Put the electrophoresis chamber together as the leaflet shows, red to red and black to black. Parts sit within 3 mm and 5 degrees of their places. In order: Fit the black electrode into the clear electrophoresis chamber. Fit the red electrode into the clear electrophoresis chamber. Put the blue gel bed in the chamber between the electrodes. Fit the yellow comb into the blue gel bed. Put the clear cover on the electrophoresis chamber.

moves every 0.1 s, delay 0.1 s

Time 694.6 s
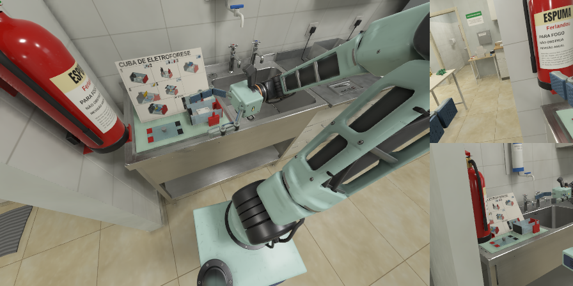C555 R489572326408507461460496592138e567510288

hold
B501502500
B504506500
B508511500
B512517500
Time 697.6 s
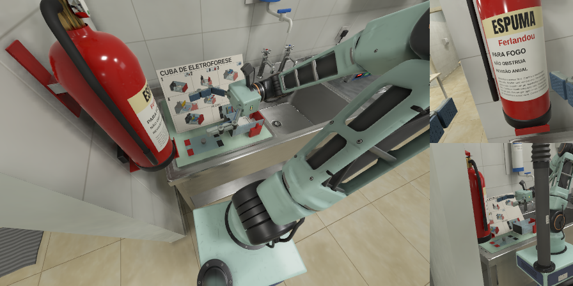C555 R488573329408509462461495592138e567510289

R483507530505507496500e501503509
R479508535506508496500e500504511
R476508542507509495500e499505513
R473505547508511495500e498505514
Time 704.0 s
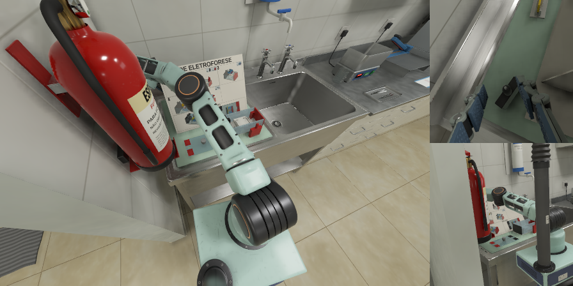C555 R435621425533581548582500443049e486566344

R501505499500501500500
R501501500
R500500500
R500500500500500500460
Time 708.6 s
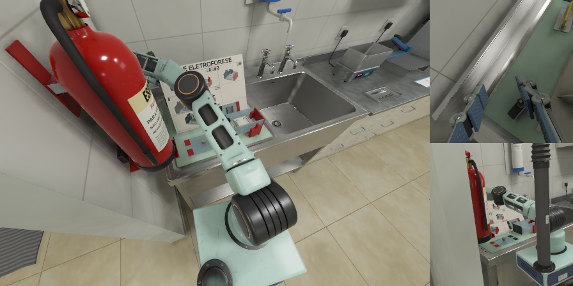C555 R432617431527579555590500456050e486565343

R506514483496508502500
R503511488
R501509494498502500500
R500505498
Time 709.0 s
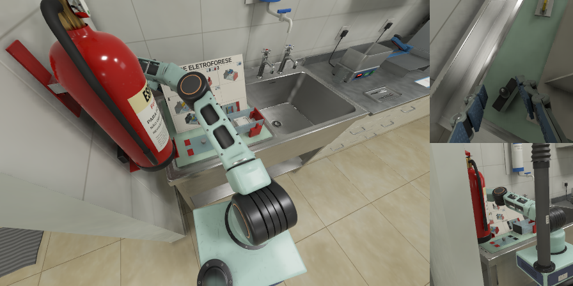C555 R434623425531581550585500447050e488566344

hold
hold
R500500500500500500460
R500500500500500500460
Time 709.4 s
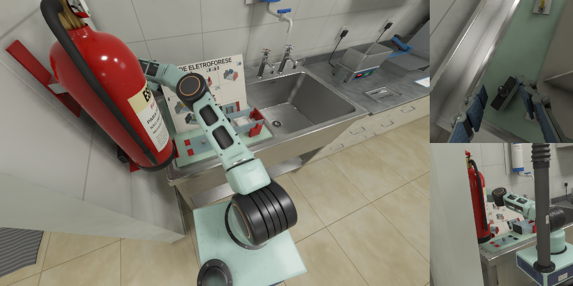C555 R434624425532581549584500446050e487567344

R500500500500500500460
R500500500500500500460
hold
hold
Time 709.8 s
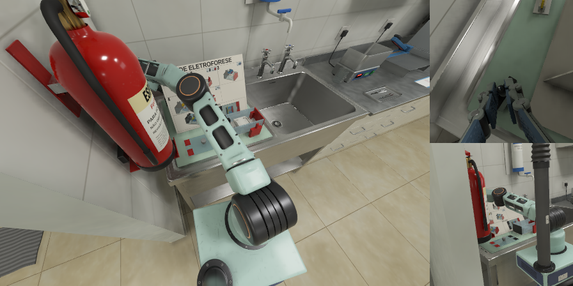C555 R434624425532581549584500446013e487567344

hold
hold
R499496501500499500500
R497491502500497500500
R492484503500494501500
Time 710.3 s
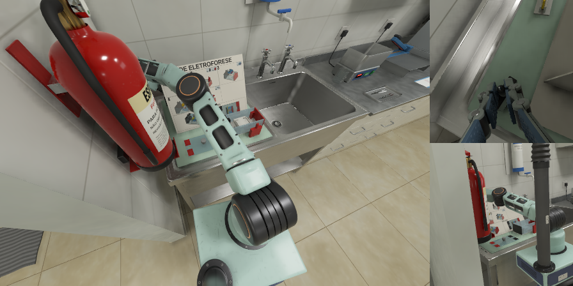C555 R434623425531581549585500447013e487567344

R488478505500490501500
R486474507500486500500
R484475507500484500500
R483475507500483500500
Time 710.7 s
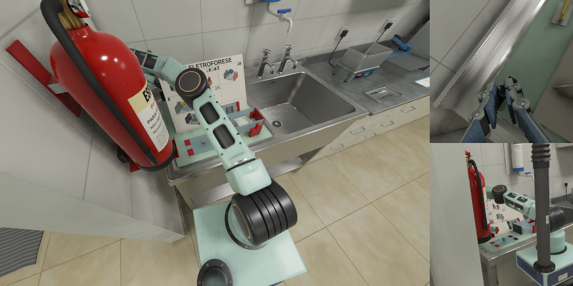C555 R429613428522582553593500462013e487563343

R484475506500482500500
R486476504500482500500
R488475503500482501500
R491474502500483501500
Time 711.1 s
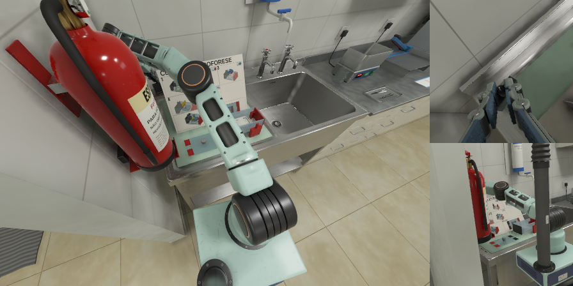C555 R422602430507582557599499488013e490558342

R493473499500482500500
R496474496500482500500
R499474492500482500500
R503475489501482501500
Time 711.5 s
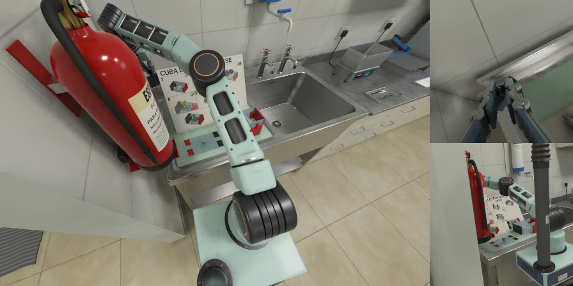C555 R419591429491582557599500515013e497552343

R505475486501482501500e536488505
R507477483501482501500
R507479482501482500500
R509482479501483500500
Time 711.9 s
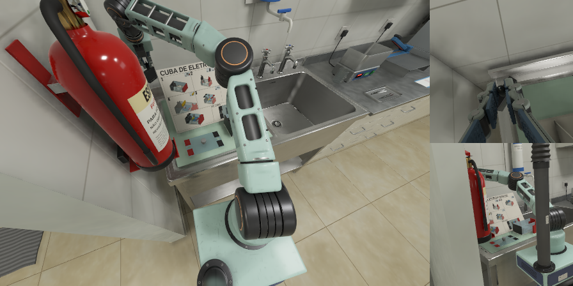C555 R422580422475580555591500541013e513546345

R509484477500483501500
R510485476500482501500
R510486475501482501500
R511488472501482501500
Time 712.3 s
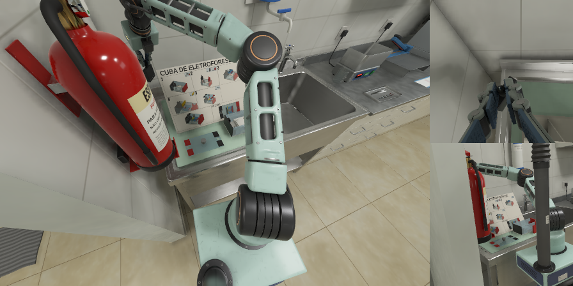C555 R426573412461579548577500564013e528543344

R512490470500482501500e533508501
R513491469500482502500
R513494469500482502500
R515496466500482501500
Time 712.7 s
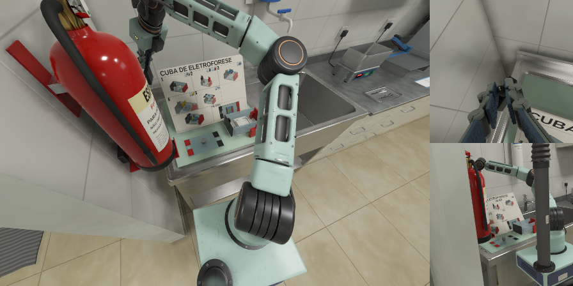C555 R431569399448577537557500582013e544545344

R518499465500483501500
R523503467499485502500
R527507469498487502500e533524498
R533511473497489501500e533527497
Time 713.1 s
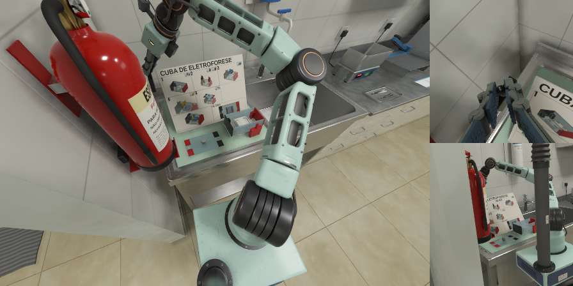C555 R440569384438575524536500593013e558551342

R539515477496491500500
R545518482495493499500
R548520488495496498500
R549522493496498497500
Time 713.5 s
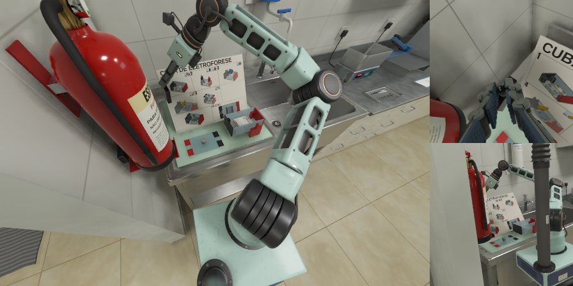C555 R457575375436575513525504597013e574562339

R551522496496500497500e532523482
R551522499497502497500e530522480
R551523500497503496500e528518478
R550522502497503496500e525517478
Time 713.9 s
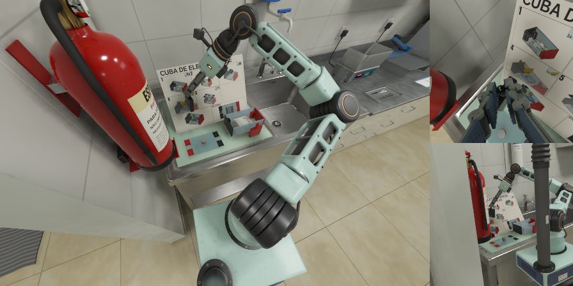C555 R479584373438578511526507596013e589572330

R549521503497503496500e522515478
R547521504498504496500e520514478
R544520504498504496500
R543519505498504496500
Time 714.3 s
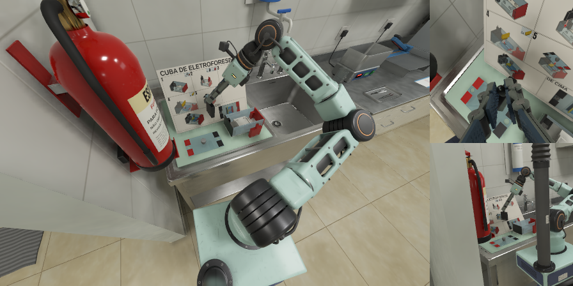C555 R500594374443581512531508595013e599580320

R540517505498504496500
R534514504499504496500
R527511503499503497500e506506490
R519508503499502498500
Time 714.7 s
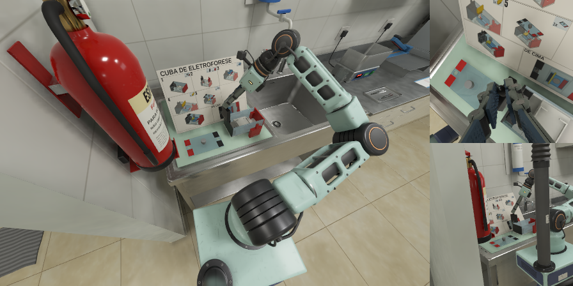C555 R516601376448584513537509593013e606584311

R514506503499502498500
R508503501
hold
hold
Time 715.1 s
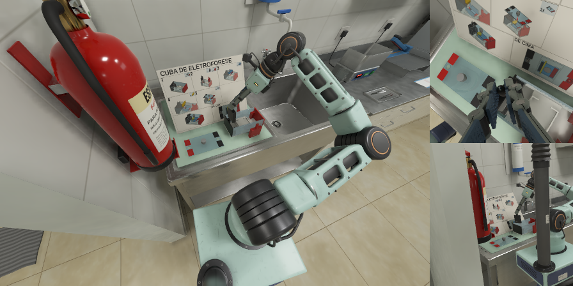C555 R522603377450585513539509592013e607585308

R502503500500499501500
R505507501500498501500
R504511501
R500513500
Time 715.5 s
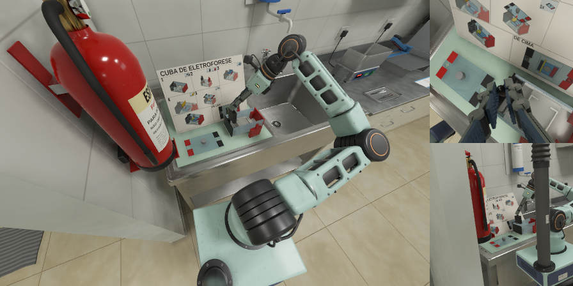C555 R523605377449585512537510592013e607587308

R497512498
R495509498
R496507498
R498507500
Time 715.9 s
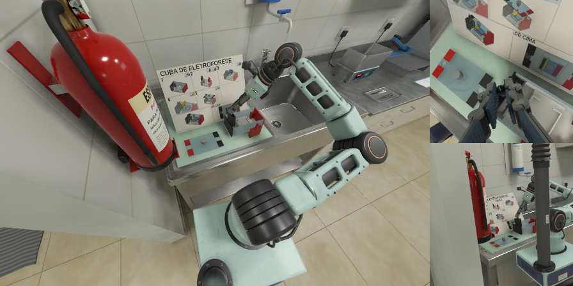C555 R521609376449585512537509592013e608589307

R499506502
R499504504
R499502503
R500502502501500500500
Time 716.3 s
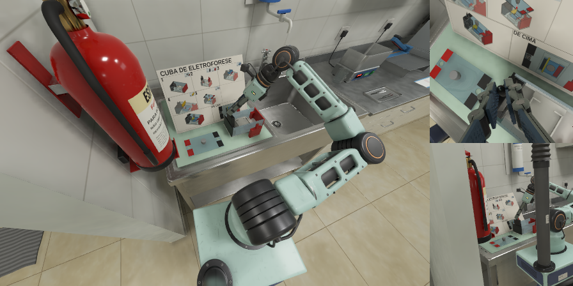C555 R521612377449585512537510592013e608590307

R501504499503500501500
R502507497504500502500e505516489
R503510494506500503500e506523484
R504511494507500503500
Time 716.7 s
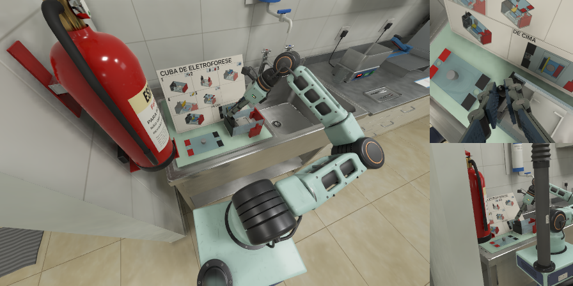C555 R522614377447583516537506593013e608594305

R503512495506500502500
R501514497503500501500
R500512499
R500509500
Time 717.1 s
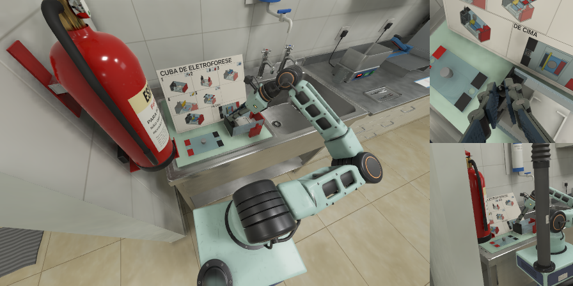C555 R522620375445580522537500593013e611602298

R500505500
R500503500
R500502499
hold
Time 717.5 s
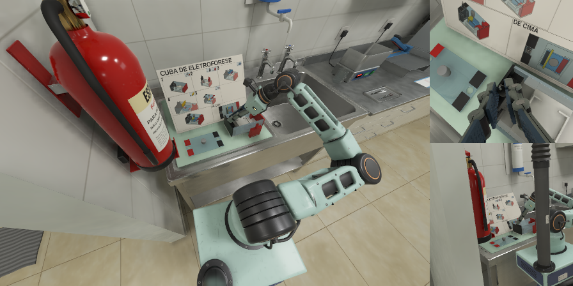C555 R522622375445581522537500593013e611604297

hold
hold
R500501500499500500511
hold
hold
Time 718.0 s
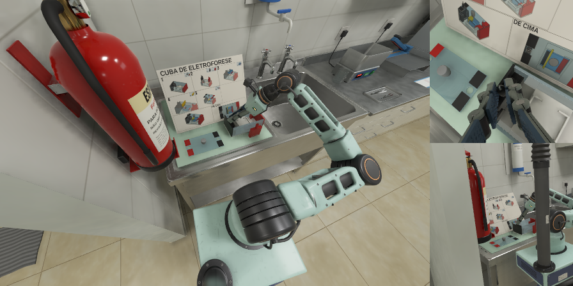C555 R522622375445580522537500593014e611604297

hold
hold
hold
R500495500
R500490500
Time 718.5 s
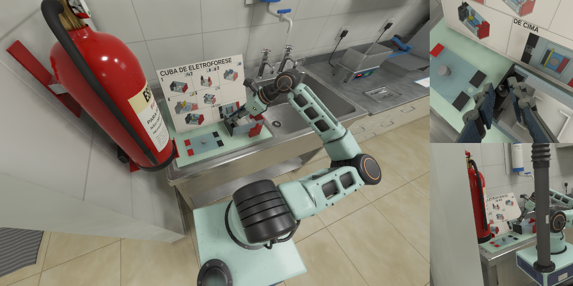C555 R522622375445581522537501593024e611604297

R502484499
R506481498501502500512e501491500
R516483495501507500500
R527489491500511500500
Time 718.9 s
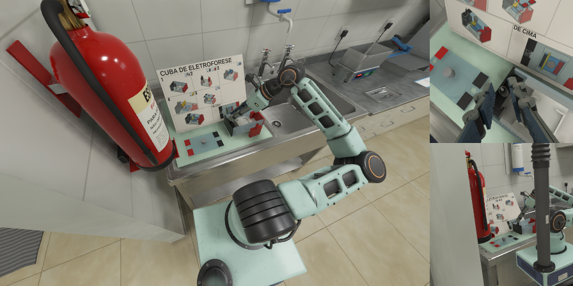C555 R524615374445581523538500592024e611600297

R536494487500513500500
R540497485500515501500e509507458
R540498485500515501500
R538499487500514500500e507498455
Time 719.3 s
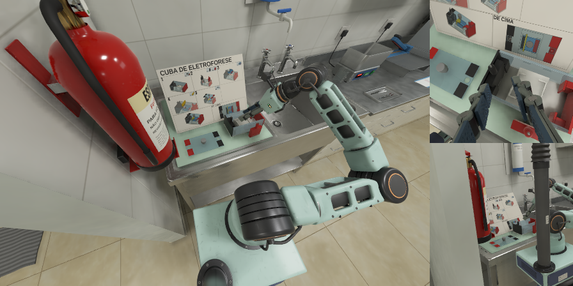C555 R538612369450580533556500583036e615600282

R532500489500512500500e505487458
R524500491500509500500
R516500495500506500500
R509500497500504500500
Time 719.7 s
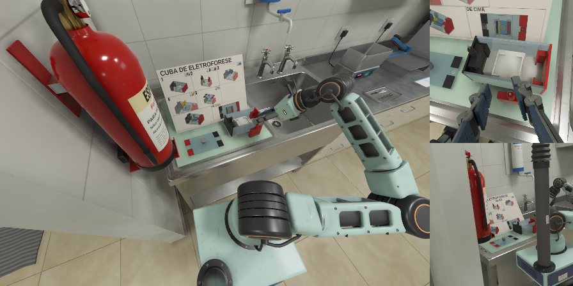C554 R552612364457580542570500572036e617598265

R504500498
R501500500
hold
hold
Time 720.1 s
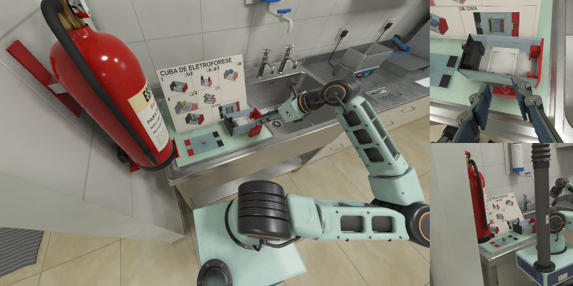C555 R554612363458579544572500569036e617599262

R499504501
R498509502
R497516504
R496521505499500499500
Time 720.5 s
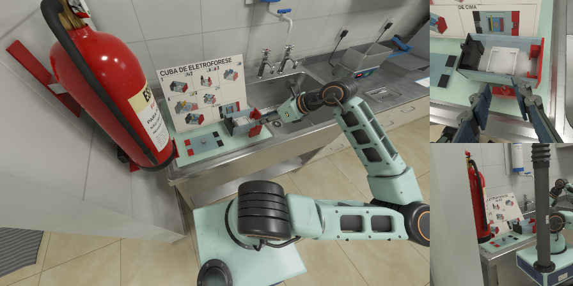C555 R554614364458580544572500569036e617599262

R497520505e499511503
R497515504
R498510502e500503498
R499506501e501496496
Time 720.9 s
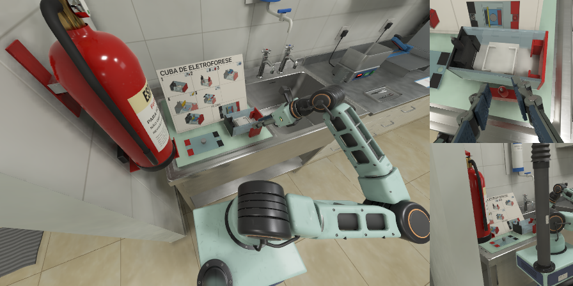C555 R553622366459580543572500569036e616603264

Re501495496
R500501500
hold
R500500500500500500464
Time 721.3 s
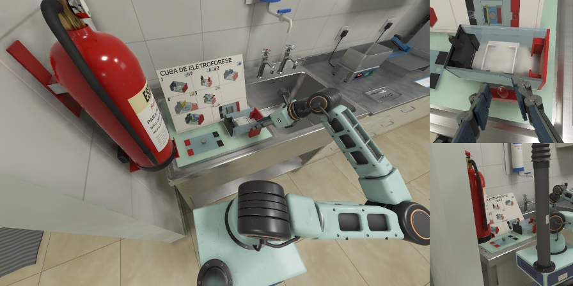C555 R552624366459580543572500569036e616602263

hold
hold
hold
hold
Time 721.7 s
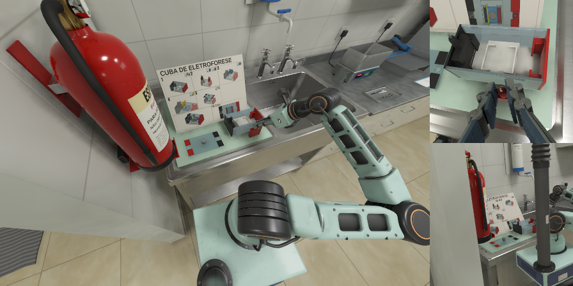C555 R552624366459580543572500569013e616602263

hold
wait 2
R499492499500503500500
R498484498500507500500
R498481496500513499500
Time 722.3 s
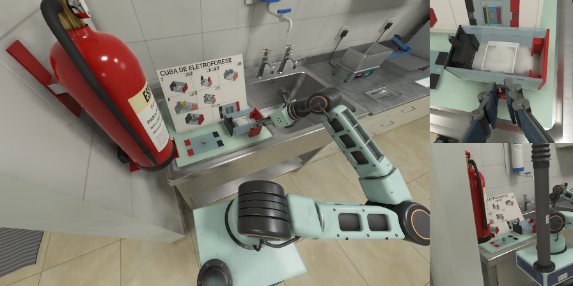C555 R552622366459580544574500568013e616601262

R498482495501517499500
R497484494501518499500e502474495
R497484494500519499500e500473499
R497485495500519499500
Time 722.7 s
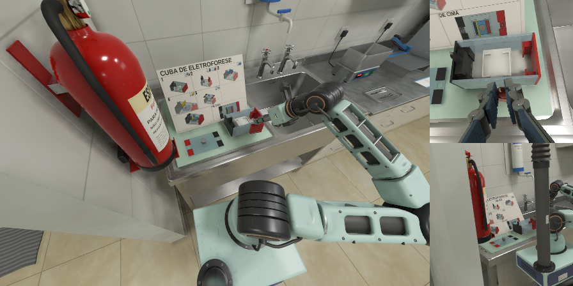C555 R551615364472581552587498549013e617591260

R497484494500519499500
R497484494500519499500
R497485495500519499500
R497486498500519499500e492461515
